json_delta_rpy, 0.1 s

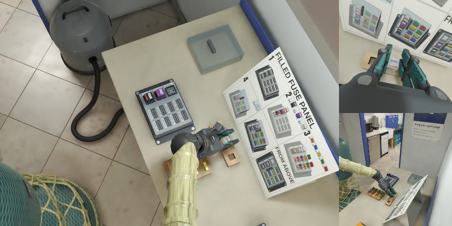R 869 -151 66, 76 -6 -65, -9 -100 -1, 27. Camera 495 -358 1297, 18 29 -94, 88 -47 2

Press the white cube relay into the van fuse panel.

{"arm": {"position": {"x": -0.5, "y": 1.5, "z": 13.4}, "grip": 0.01}}
